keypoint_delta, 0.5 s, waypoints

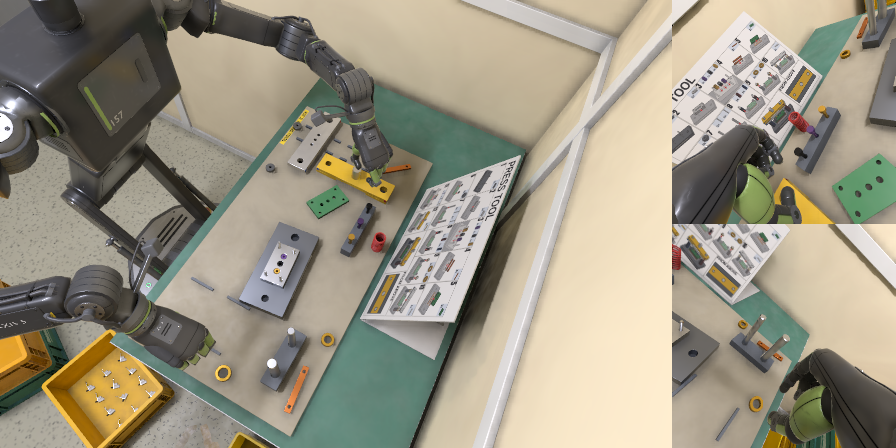R -207 795 165, 0 100 0, 93 0 -38, 14, tips 15 26 125, 15 67 125, 6 43 74, -10 41 66, -21 39 60. L 125 846 582, 0 100 0, -53 0 85, 18, tips 16 -23 106, 17 -69 108, 6 -44 74, -10 -40 66, -21 -39 60. Base. Camera 972, 6 88 46, 100 -7 0

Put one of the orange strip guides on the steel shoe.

R500500500505500499496500502t500499500i500499500m500500500l500500500 L580534583510500500490500500t501498499i500502500m500500500r500500500l500499500 B500500500
